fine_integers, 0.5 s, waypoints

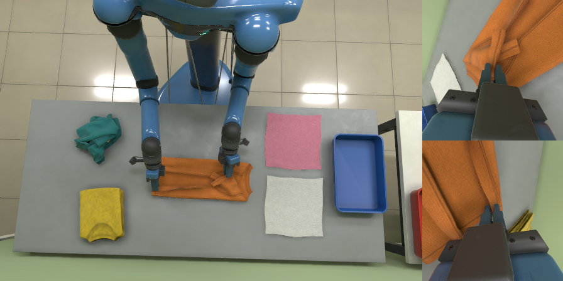R 585 -57 25, 66 12 -75, 73 13 67, 9. L 463 239 42, 66 12 -74, -56 -58 -59, 12. Base. Camera 577 180 1452, -17 -3 -99, -21 98 1
58536,-5714,2513,16483,19716,7506,877,46317,23859,4154,-23328,11309,-8089,1199,0,0,0

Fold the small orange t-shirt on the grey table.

57620,-5862,3027,17111,20484,6459,2980,45163,23542,4511,-23815,11538,-7524,2999,-3,9,2
